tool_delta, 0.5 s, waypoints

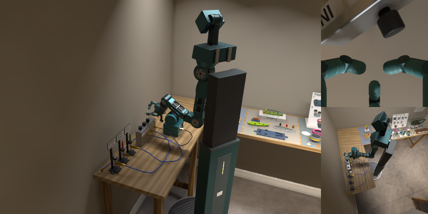R -86 900 1814, -77 44 46, -59 -76 -26, 30, tips 0 -23 137, 21 12 137, -20 12 137. Base. Camera 1930, 0 43 90, 100 -1 0

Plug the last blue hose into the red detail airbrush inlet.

R444472576494519454499t500500500i500500500m500500500 B500500500
